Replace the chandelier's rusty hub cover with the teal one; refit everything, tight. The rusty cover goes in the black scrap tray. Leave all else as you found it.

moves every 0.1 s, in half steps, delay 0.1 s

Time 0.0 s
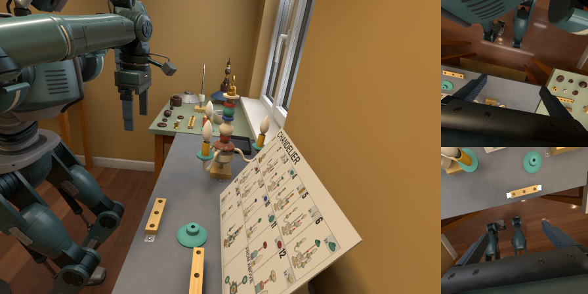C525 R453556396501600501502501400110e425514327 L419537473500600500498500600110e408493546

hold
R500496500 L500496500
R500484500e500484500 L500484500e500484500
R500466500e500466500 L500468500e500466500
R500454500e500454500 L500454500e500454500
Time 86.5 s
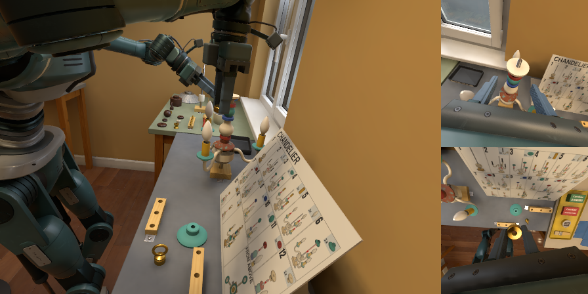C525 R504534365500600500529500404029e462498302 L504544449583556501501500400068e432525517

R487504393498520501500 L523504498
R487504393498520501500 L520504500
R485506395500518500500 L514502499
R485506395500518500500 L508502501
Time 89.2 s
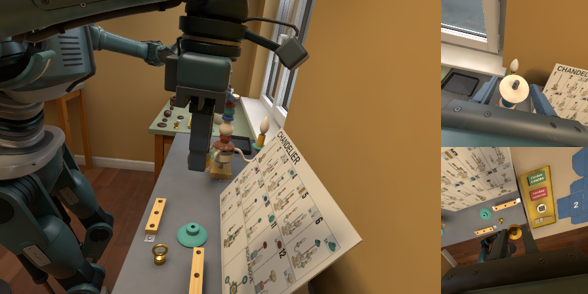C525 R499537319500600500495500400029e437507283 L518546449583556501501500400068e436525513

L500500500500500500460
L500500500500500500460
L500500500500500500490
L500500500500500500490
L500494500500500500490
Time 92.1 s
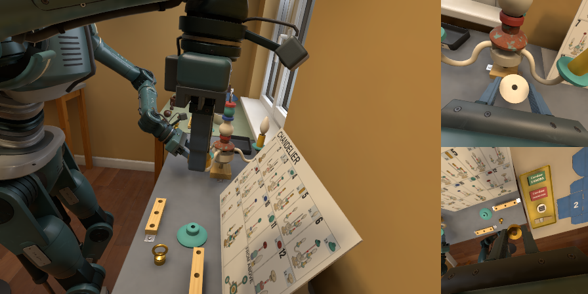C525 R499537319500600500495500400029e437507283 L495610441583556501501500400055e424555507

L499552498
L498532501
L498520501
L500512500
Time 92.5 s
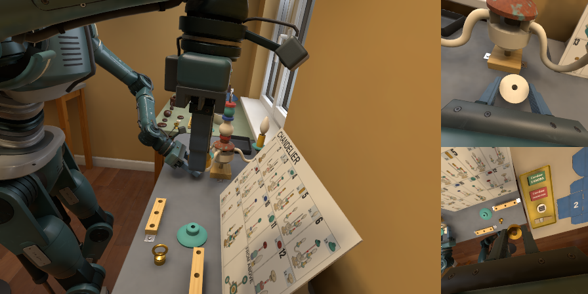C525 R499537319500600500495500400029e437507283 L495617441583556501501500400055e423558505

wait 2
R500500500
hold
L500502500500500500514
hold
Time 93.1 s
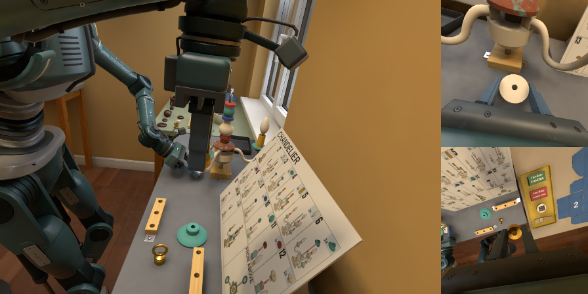C525 R499537319500600500495500400029e437507283 L495617441583556501501500400060e422559505

hold
hold
L500492500
L500480500
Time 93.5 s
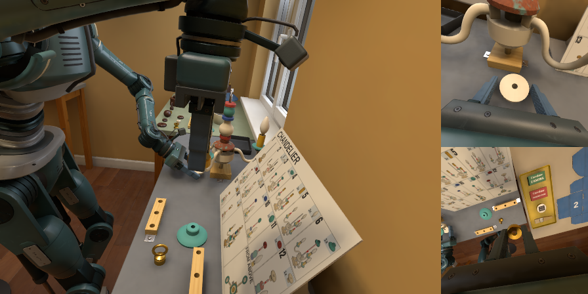C525 R499537319500600500495500400029e437507283 L495617441583556501501500400069e422558505

L500458500
L501432502
L501410502
L501398502
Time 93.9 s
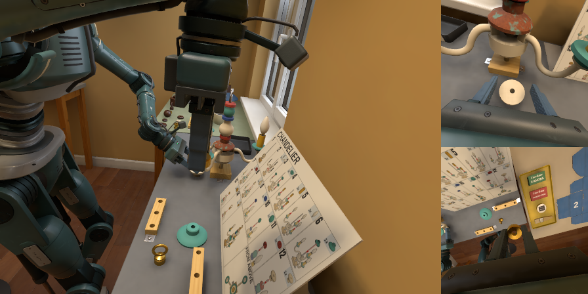C525 R499537319500600500495500400029e437507283 L495606441583556501501500400069e424553508

L500392500e521450522
L500390500
L505390504
L510392510
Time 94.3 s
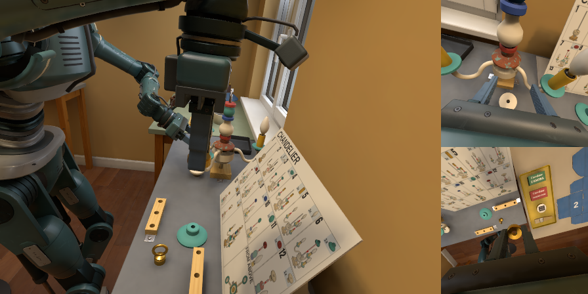C525 R499537319500600500495500400029e437507283 L495583441583556501501500400069e428543512

L519394519
L529396526
L538408529
L546424526
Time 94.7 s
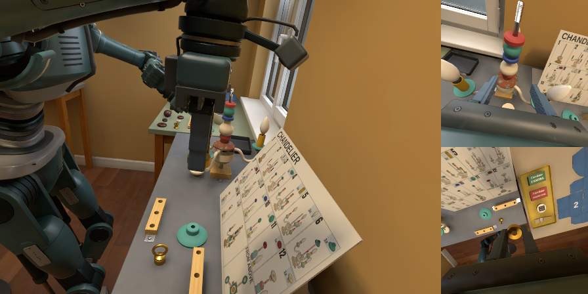C525 R499537319500600500495500400029e437507283 L500560446583556501501500400069e431531516

L557446518
L564470510
L560490504
L546498501
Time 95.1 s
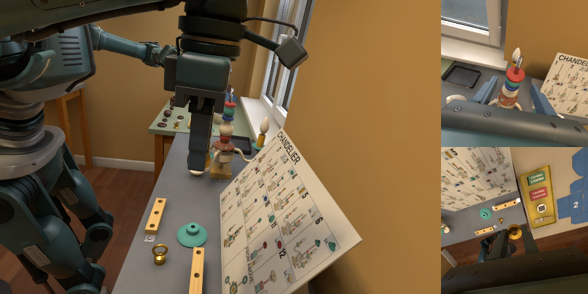C525 R499537319500600500495500400029e437507283 L513550449583556501501500400069e434526515

L527498500
L513498501
L503500500
hold
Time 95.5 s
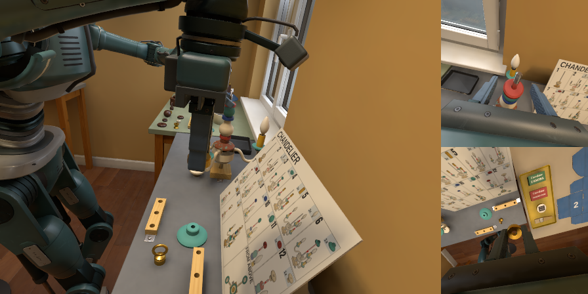C525 R499537319500600500495500400029e437507283 L517550449583556501501500400069e435526513

hold
hold
L500500500500500500460
L500500500500500500460
L500500500500500500460
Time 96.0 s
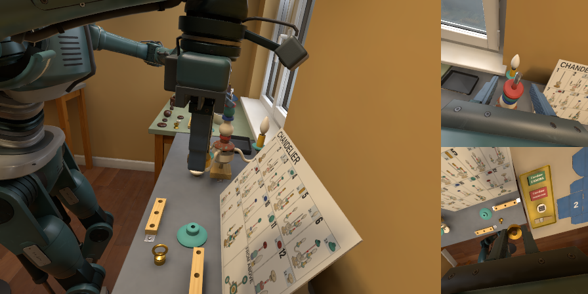C525 R499537319500600500495500400029e437507283 L517550449583556501501500400053e435526513

L500500500500500500460
L500500500500500500460
L500500500500500500490
L500498500500500500490
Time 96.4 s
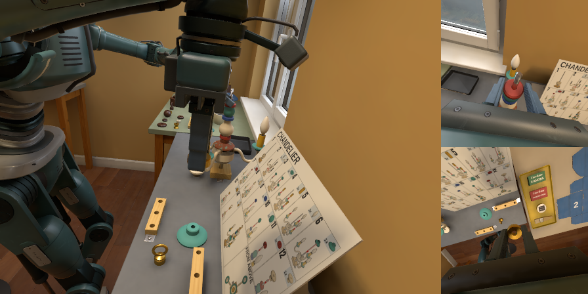C525 R499537319500600500495500400029e437507283 L517550449583556501501500400041e435526513

L500488500500500500490
L500472500
L500450500
L498436501
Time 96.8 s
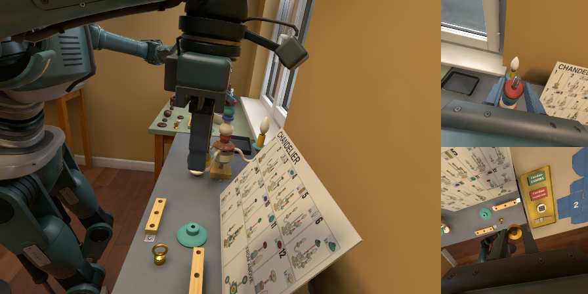C525 R499537319500600500495500400029e437507283 L517545449583556501501500400041e436523513

L496426501
L490430503
L459450512
L425478523
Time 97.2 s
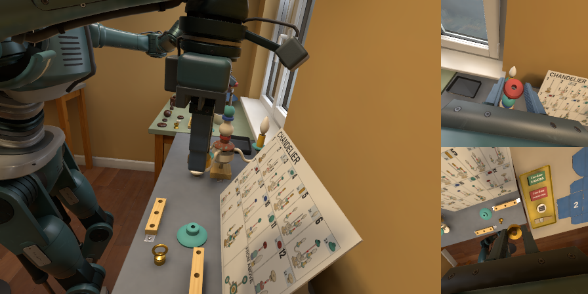C525 R499537319500600500495500400029e437507283 L513531450583556501501500400041e435516515

L405502530
L404522531
L421554528
L442584522
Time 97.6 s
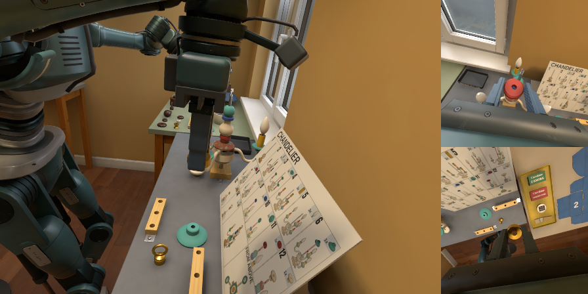C525 R499537319500600500495500400029e437507283 L494535456583555501501500400041e425518525

L470604517
L489610513
L499614508
L499614506
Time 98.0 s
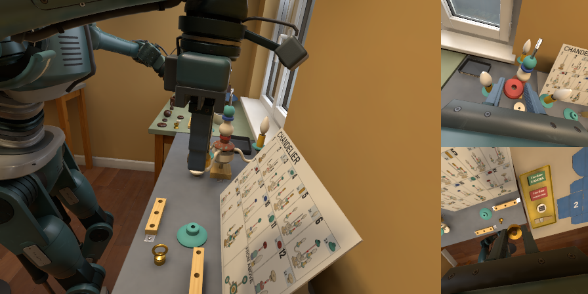C525 R499537319500600500495500400029e437507283 L490558459583556501501500400041e417530528

L499612506
L499612506
L499612506
L500612503
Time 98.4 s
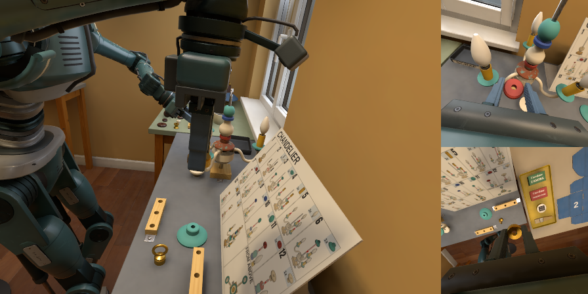C525 R499537319500600500495500400029e437507283 L490582460583556501501500400041e413541526

L500612500
L499612498
L500606500
L500594500e497536475
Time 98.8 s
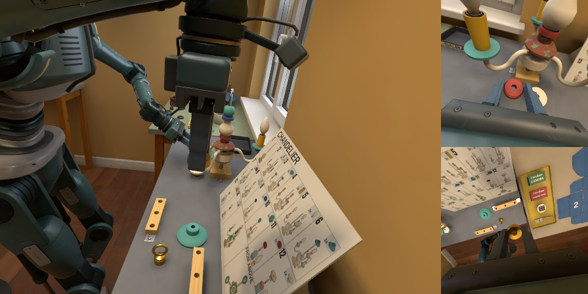C525 R499537319500600500495500400029e437507283 L490606460583556501501500400041e410551521

L500572500e499524481
L497548500e498518487
L497530500
L500518500
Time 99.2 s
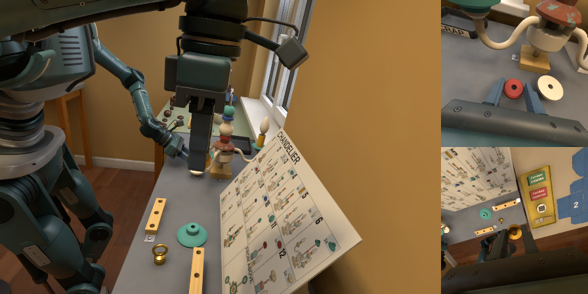C525 R499537319500600500495500400029e437507283 L490617460583556501501500400041e410556518

hold
L500502500
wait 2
L500502500500500500515
hold
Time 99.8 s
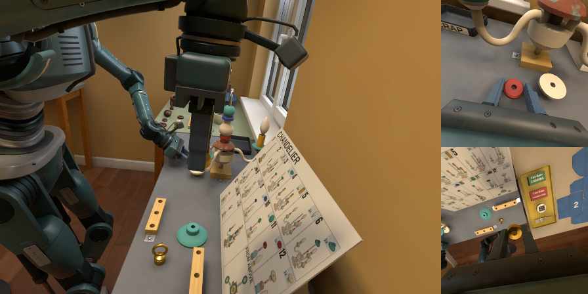C525 R499537319500600500495500400029e437507283 L490618460583556501501500400041e410556517

hold
hold
L500494500
L500482500
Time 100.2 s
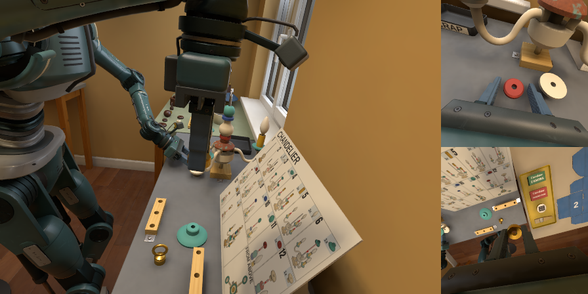C525 R499537319500600500495500400029e437507283 L490618460583556501501500400056e410556517

L501460502
L501436502
L500414500
L500400500
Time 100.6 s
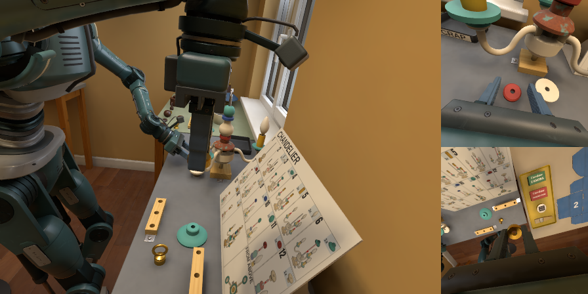C525 R499537319500600500495500400029e437507283 L490608460583556501501500400056e410551521

L502394499
L505394496
L515396489e530452508
L527402480
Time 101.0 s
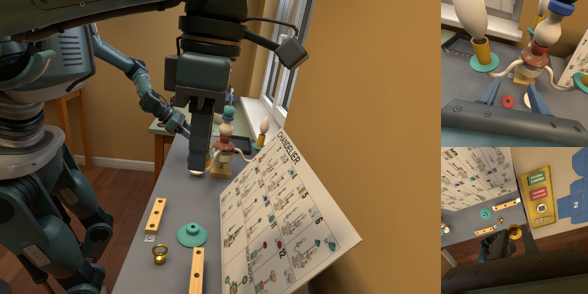C525 R499537319500600500495500400029e437507283 L491586459583556501501500400056e414542525

L538406467
L545412460
L553424461
L559440469
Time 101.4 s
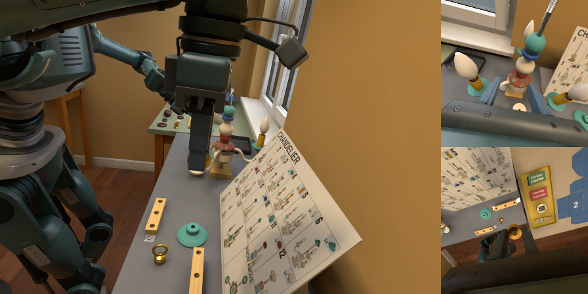C525 R499537319500600500495500400029e437507283 L499566453583556501501500400056e426534520

L563458481
L566478492
L559494496
L544498500500500500500
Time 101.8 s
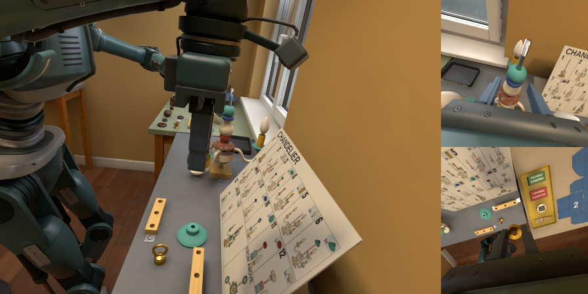C525 R499537319500600500495500400029e437507283 L514559449583556501501500400056e433531514

L524500500
hold
L501500502
hold
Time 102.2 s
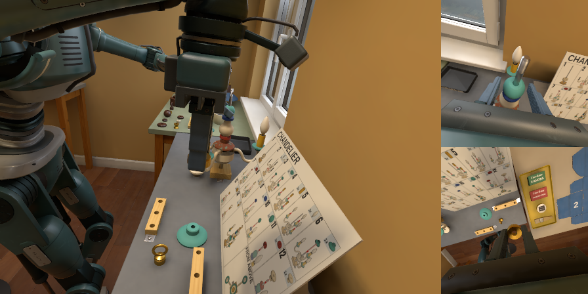C525 R499537319500600500495500400029e437507283 L518559449583556501501500400056e434530513

hold
L500500500500500500460
L500500500500500500460
L500500500500500500460
L500500500500500500460
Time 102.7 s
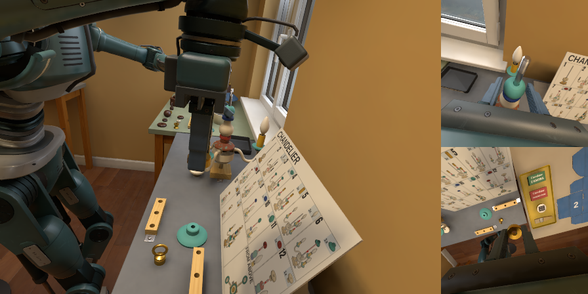C525 R499537319500600500495500400029e437507283 L518559449583556501501500400042e434530513

L500500500500500500490
L500500500500500500490
L500494500500500500490
L500482500
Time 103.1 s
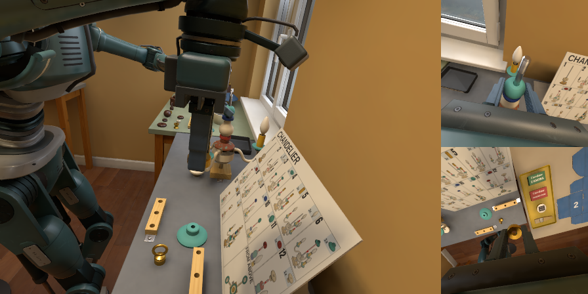C525 R499537319500600500495500400029e437507283 L518559449583556501501500400040e434530513

L500462500
L500444500
L500432500
L500426500
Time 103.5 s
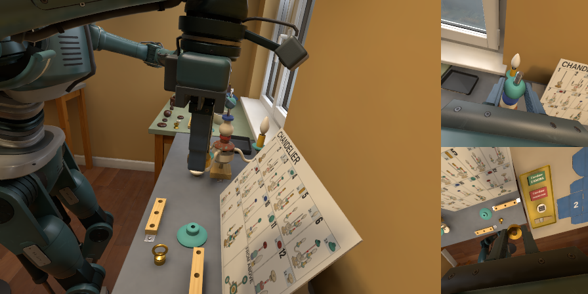C525 R499537319500600500495500400029e437507283 L518548449583556501501500400040e435525513

L499426498
L499426498
L484436492
L457452482
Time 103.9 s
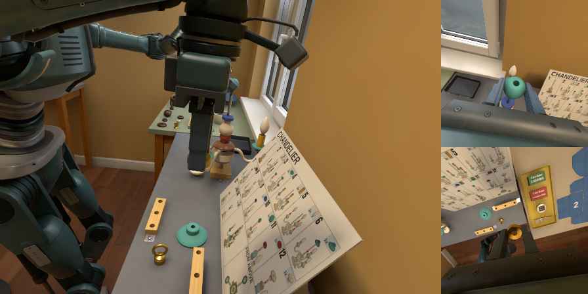C525 R499537319500600500495500400029e437507283 L516533448583556501501500400040e437517513

L430474469
L415494461
L407514457
L407528457
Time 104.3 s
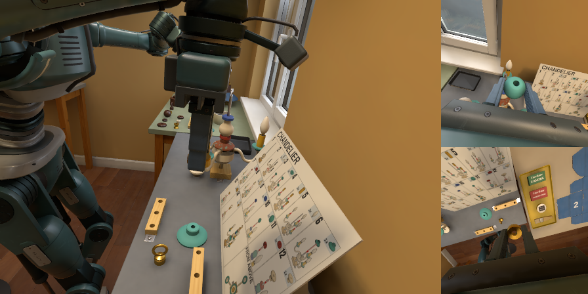C525 R499537319500600500495500400029e437507283 L499530441583556501501500400040e438515511

L417548461
L438576469
L456596477
L470604482
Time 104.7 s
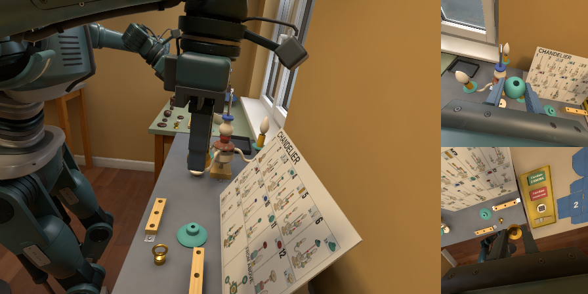C525 R499537319500600500495500400029e437507283 L485545434583556502501501400040e440523507

L475606483
L478608486
L482610489
L485610489
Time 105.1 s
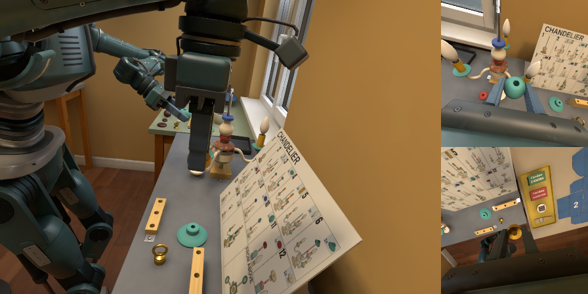C525 R499537319500600500495500400029e437507283 L481568431583556501502500400040e438536505

L487610492
L491610494
L495610496
L499608498
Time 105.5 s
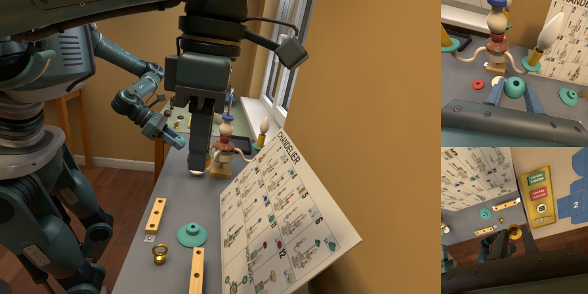C525 R499537319500600500495500400029e437507283 L479591430583556502502501400040e434547502

L500606500499500498500
L500600500
L498582501
L500558500
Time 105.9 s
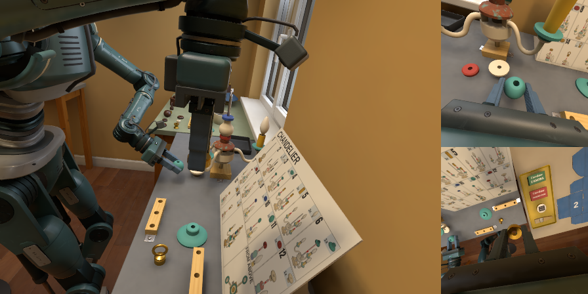C525 R499537319500600500495500400029e437507283 L479612430583555502502500400040e429556499

L500536500
L500522500
L498512501
L500506500
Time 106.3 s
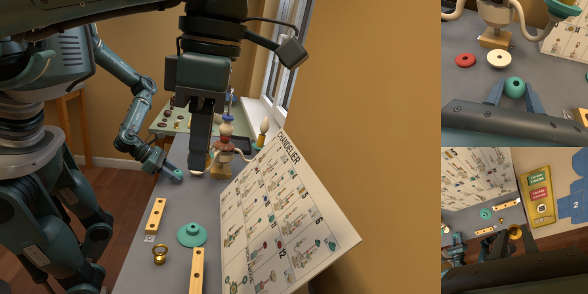C525 R499537319500600500495500400029e437507283 L479618430583556502502500400040e428558497

hold
hold
L500500500500500500516
hold
L500500500
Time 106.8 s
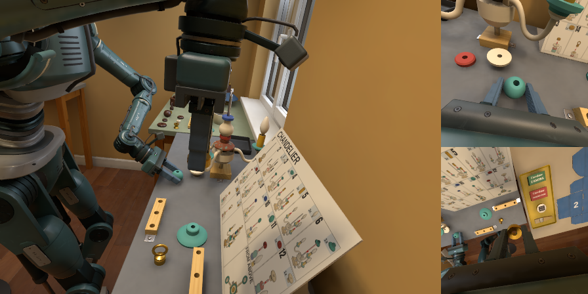C525 R499537319500600500495500400029e437507283 L479618430583556502502500400054e428558497

hold
L500492500
L500480500
L501456502e514478512
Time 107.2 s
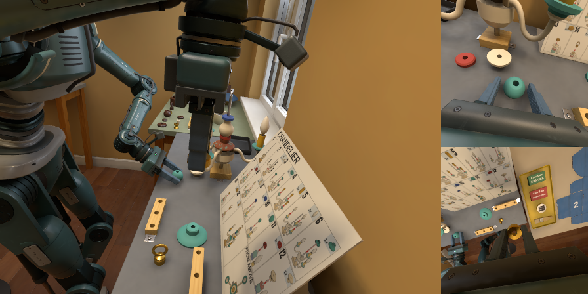C525 R499537319500600500495500400029e437507283 L479616430583556501502500400056e428558498

L500430500e519466516
L500406500
L501394502
L509392509
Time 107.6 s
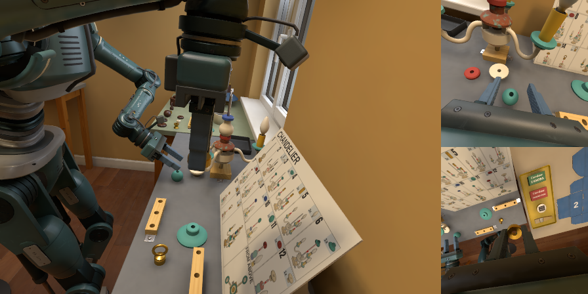C525 R499537319500600500495500400029e437507283 L479598430583556501502500400056e432550502

L523394518
L542404531
L559418546501500502500
L569430554
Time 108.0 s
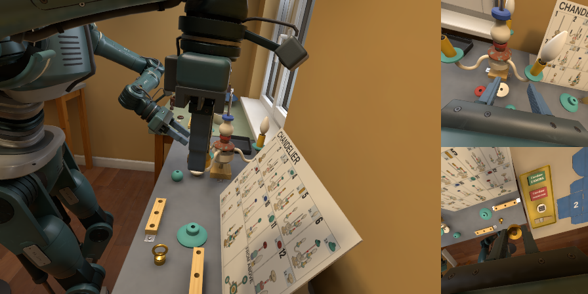C525 R499537319500600500495500400029e437507283 L487577436583556501501500400056e434537509

L573434556
L573440553
L573450543
L573466529
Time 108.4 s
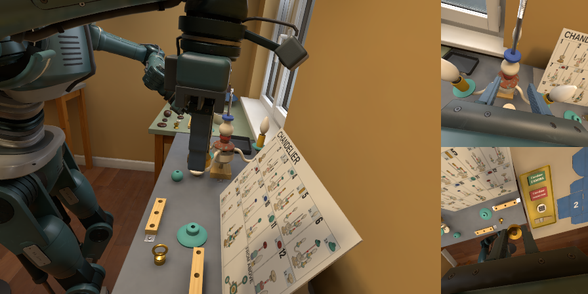C525 R499537319500600500495500400029e437507283 L502565447583556501501500400056e432526516

L573482516
L564492506e517486485
L547498503e515488487
L527500500
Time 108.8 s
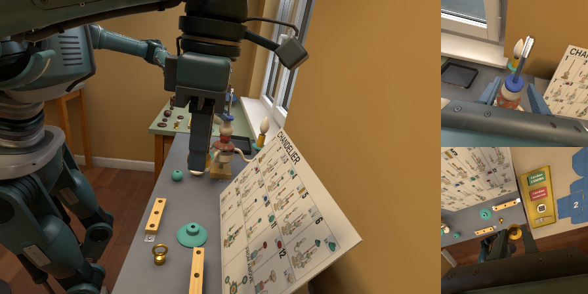C525 R499537319500600500495500400029e437507283 L516562449583556501501500400056e435523514

hold
hold
hold
hold
L500500500500500500460
